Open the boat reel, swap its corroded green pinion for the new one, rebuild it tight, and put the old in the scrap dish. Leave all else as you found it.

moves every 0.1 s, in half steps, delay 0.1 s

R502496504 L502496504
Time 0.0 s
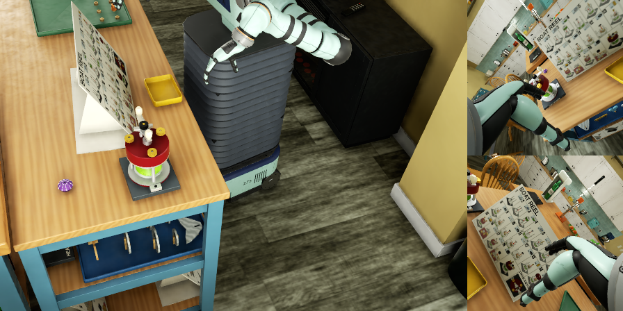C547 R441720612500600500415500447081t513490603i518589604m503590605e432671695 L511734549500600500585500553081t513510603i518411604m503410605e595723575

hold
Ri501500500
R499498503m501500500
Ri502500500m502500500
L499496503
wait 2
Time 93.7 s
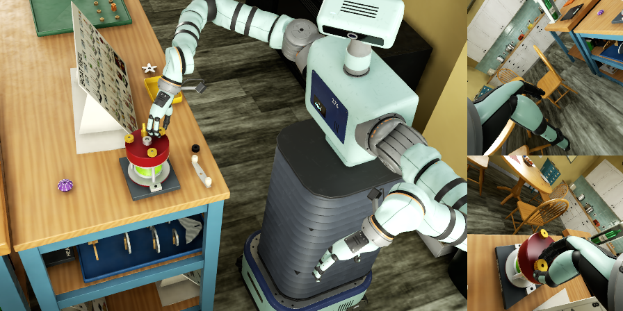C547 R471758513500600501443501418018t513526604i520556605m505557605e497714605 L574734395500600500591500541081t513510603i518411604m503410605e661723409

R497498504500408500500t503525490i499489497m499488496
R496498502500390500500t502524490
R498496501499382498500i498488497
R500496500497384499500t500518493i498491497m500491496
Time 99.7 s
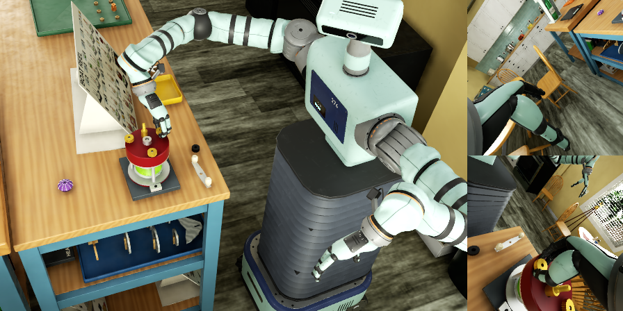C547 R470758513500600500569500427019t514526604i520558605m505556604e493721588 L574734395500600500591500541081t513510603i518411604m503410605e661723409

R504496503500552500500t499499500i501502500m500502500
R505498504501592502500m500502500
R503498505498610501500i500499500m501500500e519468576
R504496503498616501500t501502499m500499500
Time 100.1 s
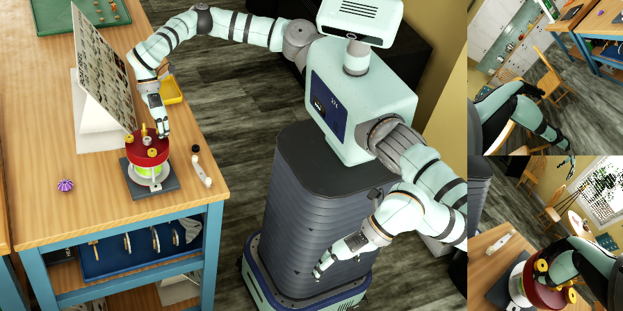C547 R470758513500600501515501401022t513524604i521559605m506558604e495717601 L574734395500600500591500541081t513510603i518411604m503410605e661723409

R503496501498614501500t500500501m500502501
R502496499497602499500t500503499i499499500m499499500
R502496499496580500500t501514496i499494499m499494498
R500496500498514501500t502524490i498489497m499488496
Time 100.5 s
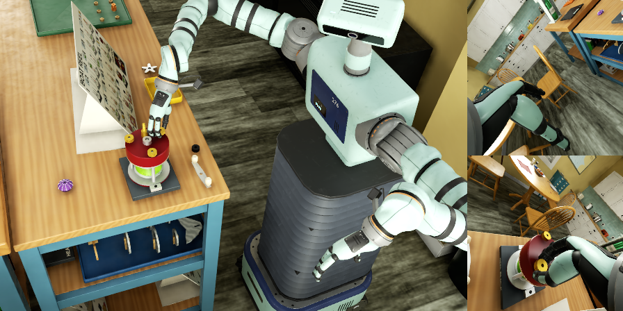C547 R471758513500600500443500418019t513525604i520557605m505557604e498708605 L574734395500600500591500541081t513510603i518411604m503410605e661723409

R499496503500446500500t503526490i498489497m500489496
R497496504500408500500t503525490i499490497m500489496
R498496501500390500500i499489497
R498496501499382498500
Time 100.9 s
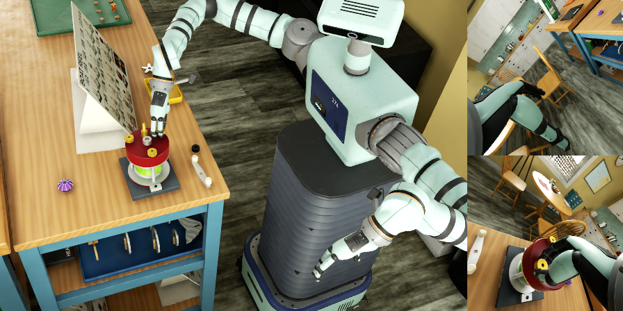C547 R470758514500600501499501400016t514528604i520556605m505556604e497714603 L574734395500600500591500541081t513510603i518411604m503410605e661723409

R499496498497382499500t500518493i499492498m500491497
R501496497497394499500t500506498i499497499m500497499
R502496499497412499500t500499500i500501500m500501500
R503496501497448499500t500499500i500501500
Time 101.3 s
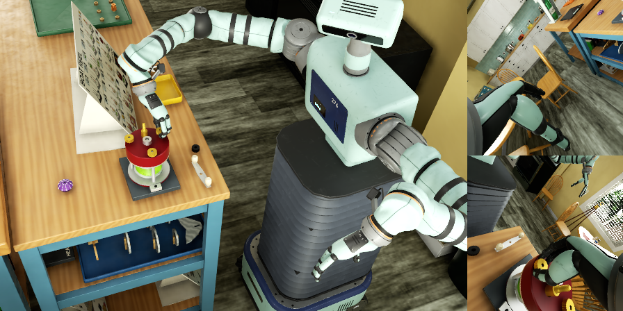C547 R470758513500600500570500429018t515526604i520557605m505557604e493720587 L574734395500600500591500541081t513510603i518411604m503410605e661723409

R503496501500482500500t499499500i500502500m500502500
R503496501500496500500t499499500i500502500m500502500
hold
R501498502i500499500m500499500
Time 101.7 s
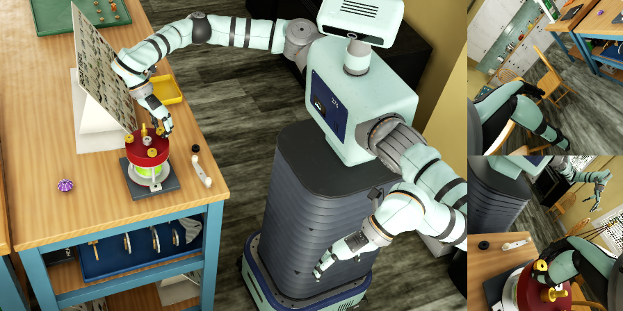C547 R470757513500600500575500434023t515524604i520559605m505559604e492720585 L574734395500600500591500541081t513510603i518411604m503410605e661723409

Rt499501499i500498500
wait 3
R501496502500536500500
R501498502500574500500t498502500
R503498505500596500500
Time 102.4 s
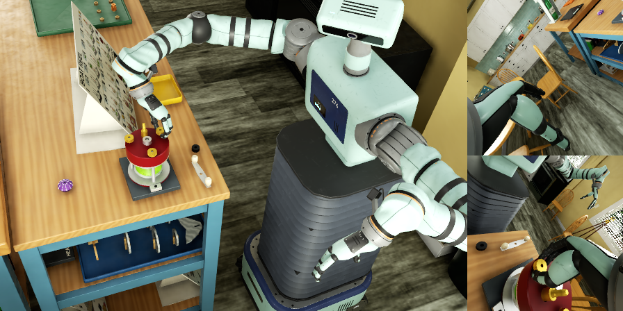C547 R470758513500600501561501421021t515523604i520557605m505557604e493720592 L574734395500600500591500541081t513510603i518411604m503410605e661723409

R503496505498610501500e519470580
R504496503498616501500t501502500
R504496500498614501500t500499501i500501501m501499501
R504496500498602501500t501503499i500499500m500499500
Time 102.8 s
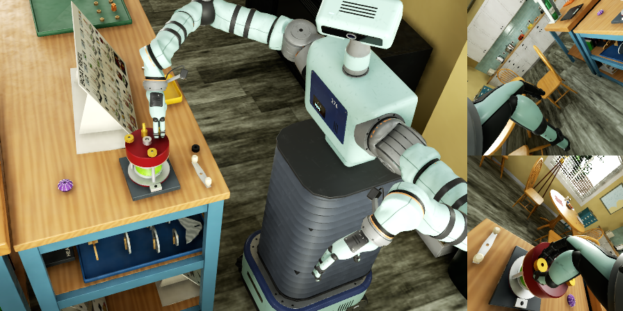C547 R470758513500600501482501402021t513524604i520558605m505557604e497711605 L574734395500600500591500541081t513510603i518411604m503410605e661723409

R503496501497580499500t501514496i499493498m500495498
R500496500498514501500t503524491i498488496m499490496
R498496501500446500500t504526489i498488496m500489495
R497496504502408499500t504526489
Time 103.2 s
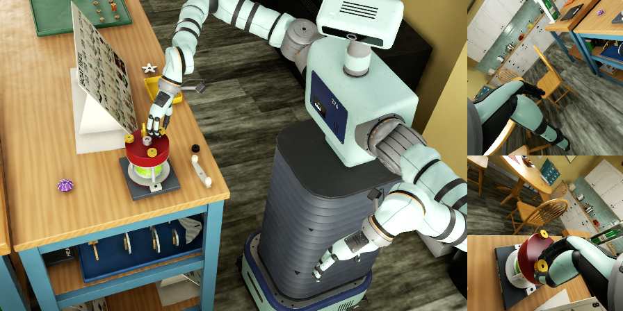C547 R471758513500600500452500412017t512526604i520555604m505555604e498709606 L574734395500600500591500541081t513510603i518411604m503410605e661723408

R498496501500390500500i499488497
R500496500497382499500t502524490i499487496m499490496
R500496500497382499500t501519493i499490497m499493497
R502496499499394498500t500506498i499497499m500497499
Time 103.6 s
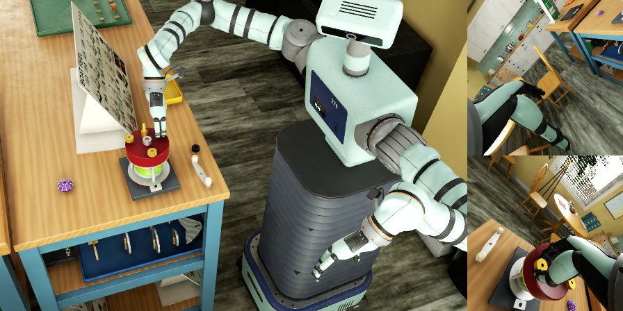C547 R470758513500600501532501405016t513527604i520556605m505555604e494718596 L574734395500600500591500541081t513510603i518411604m503410605e661723409

R502496499499418498500t500499500i499501500m501501500
R502496499498484501500t500499500i499501500m501501500
R504496503500554500500t500499500i500502500m500502500e509490547
R503496505500592500500m500502500
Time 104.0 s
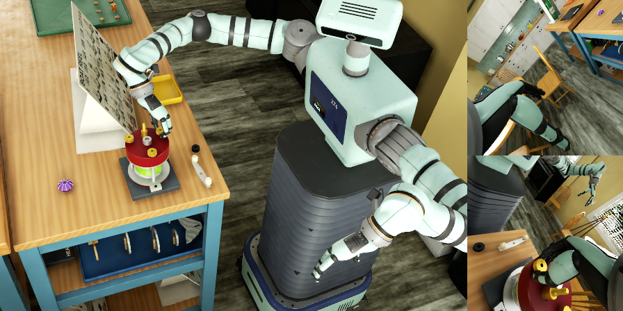C547 R470758513500600501561501420021t513523604i519557605m505556604e493718593 L574734395500600500591500541081t513510603i518411604m503410605e661723409

R503498505498610501500i500501500m500501500
R504498503498616501500i500499500
R503496501498614501500m500502501
R502496499497602499500t500498500i500496500
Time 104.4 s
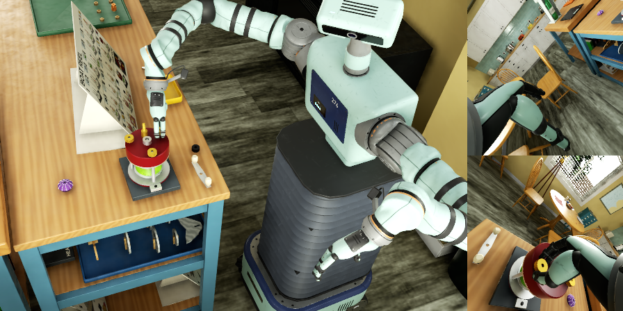C547 R470758513500600501482501402022t513523604i520558605m505557604e498709605 L574734395500600500591500541081t513510603i518411604m503410605e661723409

R502496499497578499500t500503500i500499500m500500501
R501496502498514501500t501514496i499495498m500494498
R499498503500448500500t502524491i499491497m499489496
R496498505502410499500t503526490i499490497m499489496
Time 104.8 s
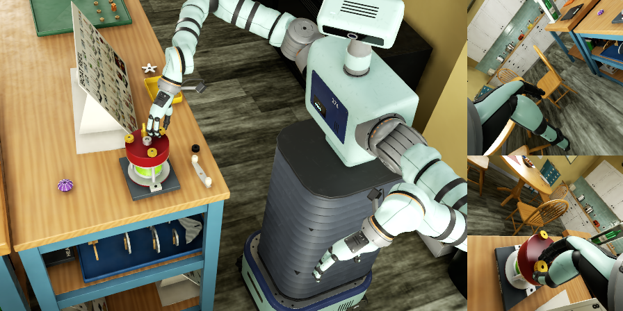C547 R471757513500600500452500412018t513525604i519555604m505556604e498708605 L574734395500600500591500541081t513510603i518411604m503410605e661723409

R495498503500394500500i499490497m500489496
R496498502497386499500t500523490
R497496499499384498500t498518493i499491497m500492497
R499496498499394498500t499507498i500496499m499497499
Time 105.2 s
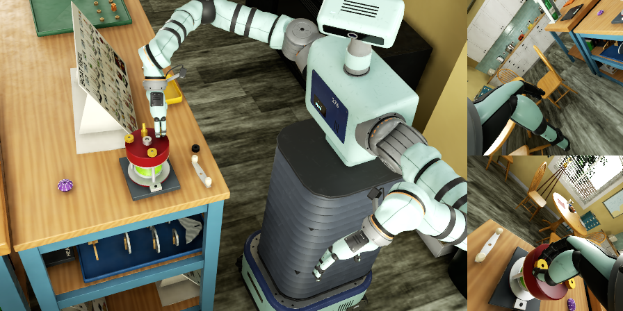C547 R470757513500600501530501405015t517528603i520555604m506556604e494717596 L574734395500600500591500541081t513510603i518411604m503410605e661723409

R499496498497414499500t499500500i500501500m499500500
R500498500498478501500t499499500m500501500e496516475
R503498501500546500500t499498500i500502500m500502500
R502498504500590500500
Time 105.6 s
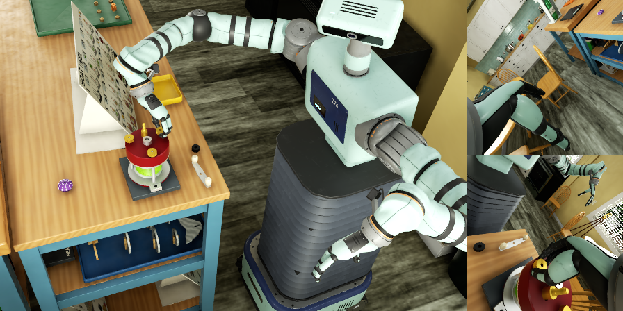C547 R470757513500600501562501421019t518525604i520557605m505556604e493720592 L574734395500600500591500541081t513510603i518411604m503410605e661723409

R502496504498608501500
R504496503498614501500t500501499i499500500m500499500
R505496502498614501500t496499500i500500501m501500501
R504496500498604501500i500497501m501497501
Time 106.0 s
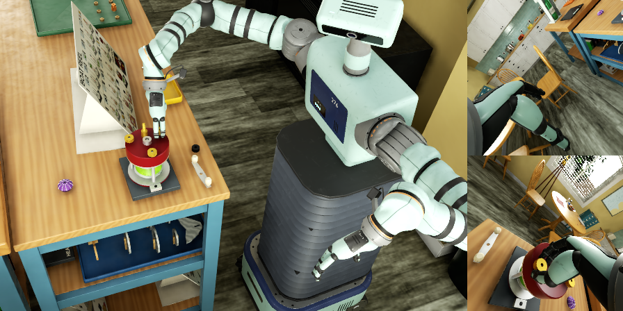C547 R470758513500600502484502401021t516524604i520558605m505557604e497712605 L574734395500600500591500541081t513510603i518411604m503410605e661723409

R502496499497584499500t497498501
R500496500497522499500t500503500i500499500m500499500
R499498503500452500500t501514496i499495498m499495497
R498498505500410500500t502520493i499493497m499493496
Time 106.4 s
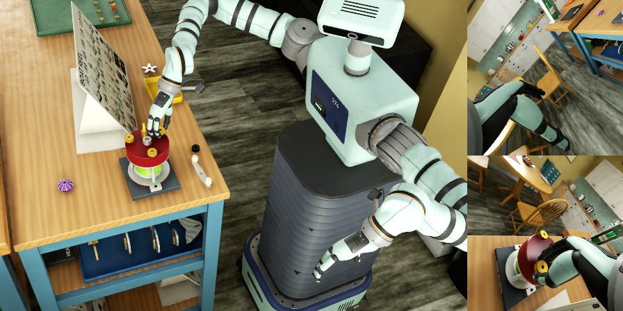C547 R471757513500600501451501413021t513523604i520556605m505556605e498710605 L574734395500600500591500541081t513510603i518411604m503410605e661723409

R497498504500392500500t501520492i499492497m500492496
R496496502497384499500t501521492i499490497m500491497
R498496501497384499500t500517494i498491497m500492497
R500496500499394498500t500506498i499497499m500497499
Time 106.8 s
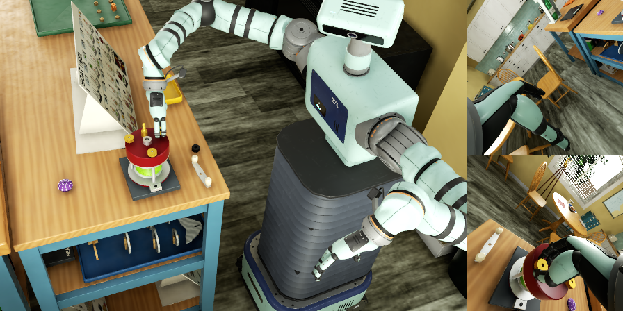C547 R470758513500600501530501405016t515527603i521556605m505555604e494719596 L574734395500600500591500541081t513510603i518411604m503410605e661723409

R502496499500414500500t500499500i500501500m500501500
R502496499500478500500t499498500i500501500
R503496501500548500500i500501500m500502500e505490540
R503496505500590500500
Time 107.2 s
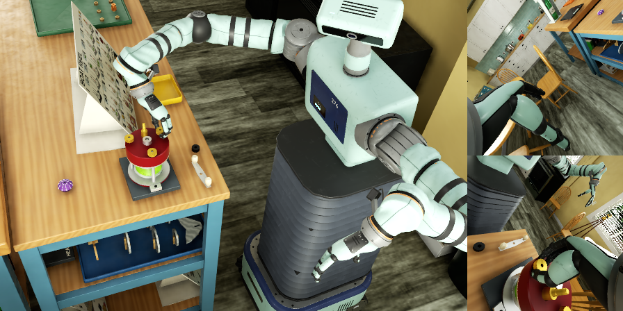C547 R470758513500600501562500422021t516523604i520557605m505556604e493719592 L574734395500600500591500541081t513510603i518411604m503410605e661723409

R503496505500610500500m500501500
R504496503500616500500
R503496501498616501500t499498501m501500501
R503496501498604501500t499501500
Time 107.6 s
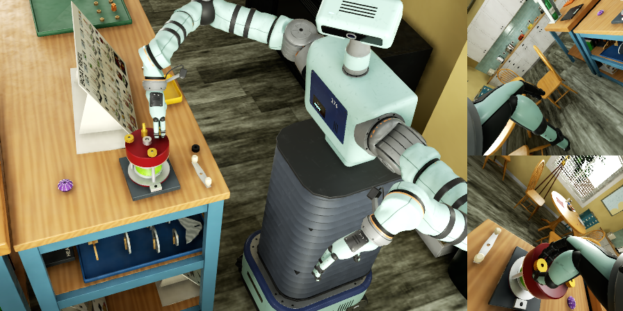C547 R470758513500600501495501400021t514524604i520558605m505558604e497713603 L574734395500600500591500541081t513510603i518411604m503410605e661723409

R503496501498586501500t500512497i499495499m500495499
R500496500498554501500t502523492i498489497m499490496
R498494501498520501500t503525490i498488497m499488495
Rt503525490i499489497
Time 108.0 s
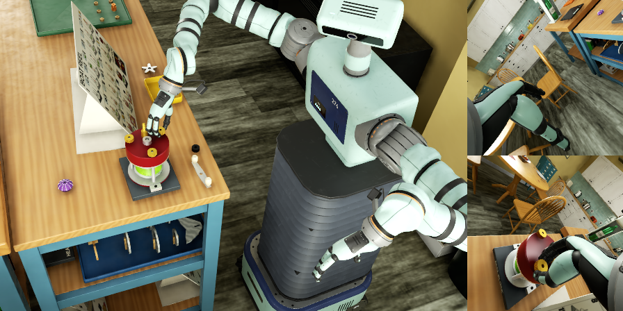C547 R471758513500600500436500423017t513526603i519555604m505556604e498705604 L574734395500600500591500541081t513510603i518411604m503410605e661723409

R498496501m500489496
R498496501500496500500
R499496503500468500500
R499496503502432499500t502522491i498492497m500491496
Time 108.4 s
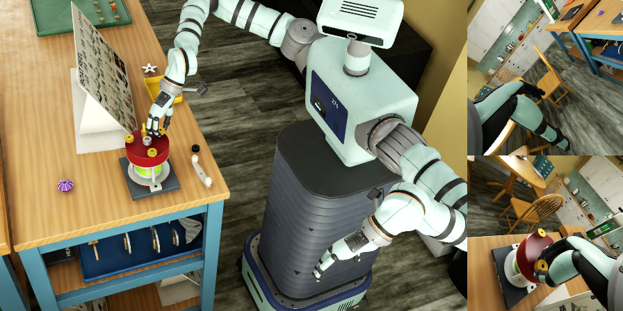C547 R471757513500600500440500420016t513526604i520554604m505555605e498706605 L574734395500600500591500541081t513510603i518411604m503410605e661723409

R497498504502406499500t501519493i499493498m500492497
R496496502499390498500t501516494i499494498m500493497
R498496501497384499500t500515495
R498496501497384499500t499512496i499495499m500495498
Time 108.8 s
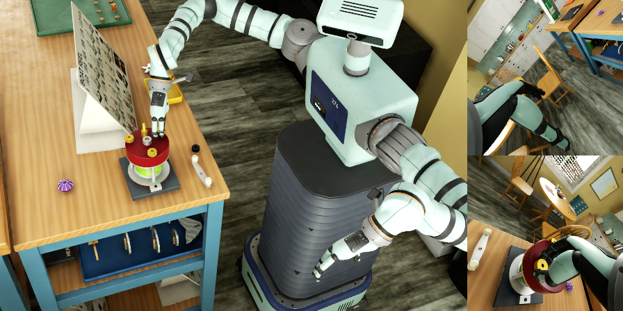C547 R470757513500600501509501400017t514526604i520555605m505555605e495715600 L574734395500600500591500541081t513510603i518411604m503410605e661723409

R500496500499394498500t500505499i500498500m500498500
R500496500499414498500t500499500i500499500m499500500
R500496500498478501500t500499500i500501500m500501500
R503496501500548500500t499498500i500502500m500502500
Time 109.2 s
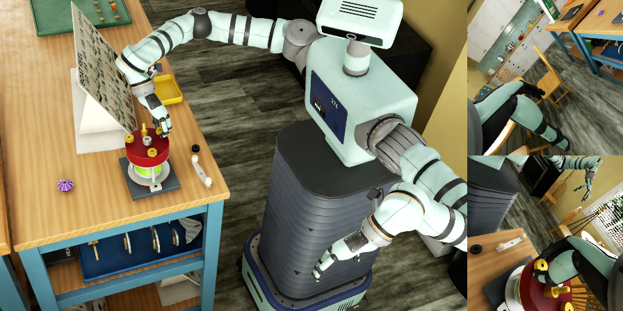C547 R470757513500600501568500427019t515525604i520556605m505556605e493719588 L574734395500600500591500541081t513510603i518411604m503410605e661723409

R503498505500590500500t499499500i500502500m500503500e514480571
R503498505500608500500i500502500m500501500
R502496504498614501500t500499500
R503498501498614501500t498501500i500498500m500498500
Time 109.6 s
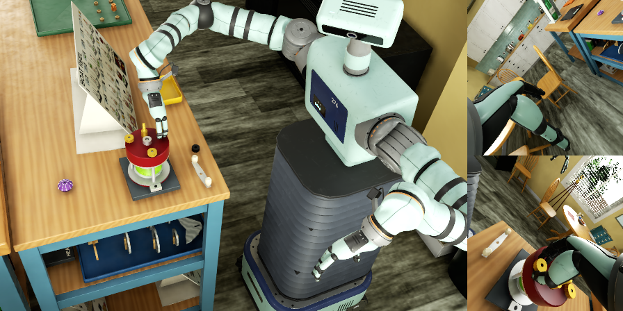C547 R470757513500600502506502400023t514523604i520558605m505558605e497712603 L574734395500600500591500541081t513510603i518411604m503410605e661723409

R504496500498604501500t499501500i499499500m500499500
R503496501498584501500t500510498i499495499m500496499
R501496502498522501500t502520494i499491498m500491497
R499496503500452500500t503527489i499488496m500488495
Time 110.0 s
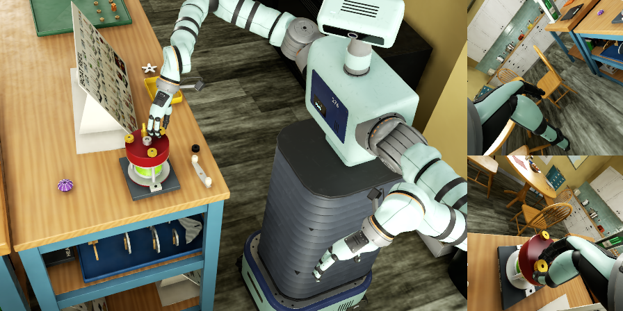C547 R471757513500600501443500418019t512524604i520556605m505556605e498705605 L574734395500600500591500541081t513510603i518411604m503410605e661723409

R497498504499412498500
R498496501499396498500t503525489i498487496m499488495
R500496500500388500500t503524490
R499496498499384498500t502521492i498488497m499490496
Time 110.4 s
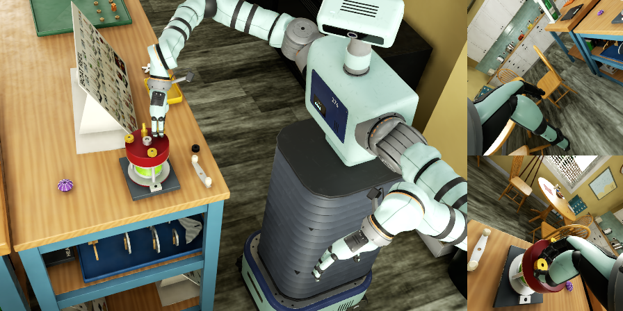C547 R470757513500600501507501400016t513527604i520556605m505555604e496714601 L574734395500600500591500541081t513510603i518411604m503410605e661723409

R500496500497394499500t500509498i499495499m501496499
R502496499497410499500t499500500i501500500m501501500
R503496501500470500500t499499500i500501500m501502500e494518467
R502498504501542502500t499499500i500502500m500503500
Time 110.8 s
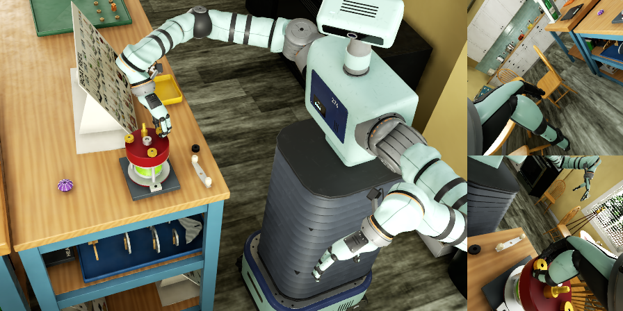C547 R470757513500600500570500428019t514524605i521557605m505555605e493719588 L574734395500600500591500541081t513510603i518411604m503410605e661723409

R503498505501588502500t499499499i500502500m500503500
R503496505500608500500t500500499m500501500
R504496503499616498500
R503496501498616501500t500500501i499499500m500500501
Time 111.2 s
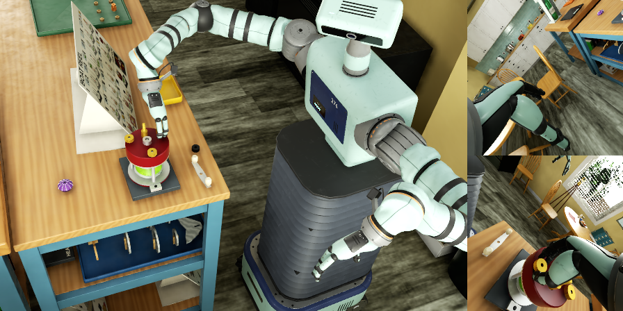C547 R470757513500600501509501400022t513523604i521559605m505558605e496715603 L574734395500600500591500541081t513510603i518411604m503410605e661723409

R503498501498606501500t500499501i499500500m500501501
R504498500497588499500t500507498i499496499m500497499
R500496500498528501500t502519494i499490498m500491497
R498496501500458500500t503527489i498486496m499487495
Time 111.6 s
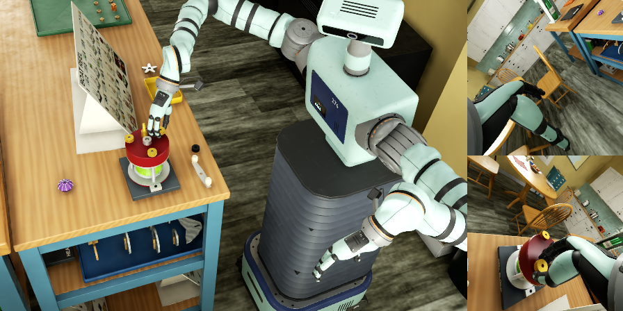C547 R471757513500600500443500418020t513525604i520557605m505557605e498708605 L574734395500600500591500541081t513510603i518411604m503410605e661723409

R497496504500412500500
R497496504500392500500m499489496
R496496502499384498500t500524490
R497496499499382498500t499520492i499489497m500490496
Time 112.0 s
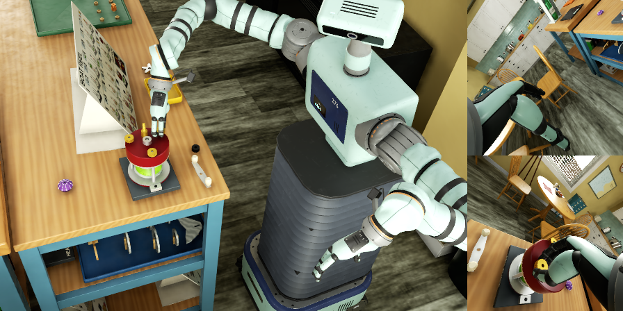C547 R470757513500600502506502400015t516527604i519555605m504555604e495716601 L574734395500600500591500541081t513510603i518411604m503410605e661723409

R499496498497392499500t499509498i500495499m500496499
R500496500497408499500t499500500i500501500m500501500
R500496500497470499500t499499500
R501496502500542500500t499499500i500502500m500502500e505492536
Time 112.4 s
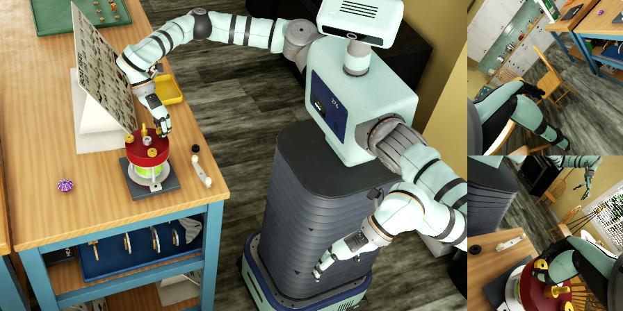C547 R470757513500600501569500428018t517525604i519556605m504556605e493720588 L574734395500600500591500541081t513510603i518411604m503410605e661723409

R503496505500586500500t499499500m500502500
R503498505498608501500t499500499
R502498504498614501500
R503496501498616501500t497499500m501500500
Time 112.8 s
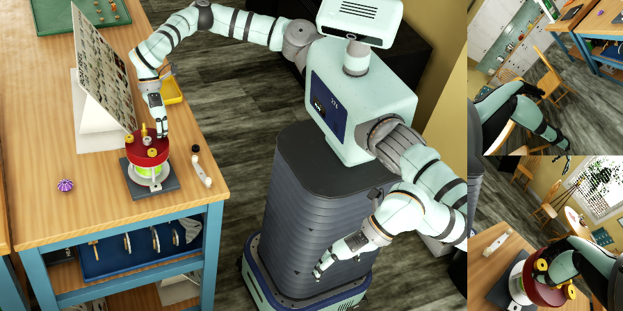C547 R470758513500600502508502400022t516524604i520558605m504558605e496714603 L574734395500600500591500541081t513510603i518411604m503410605e661723409

R504496498497606499500t497501500
R502494499496588500500t499511498i500494499m501495499
R501496502498528501500t501522492i499489497m500490496
R499496503500458500500t503526490i499488497m500489496
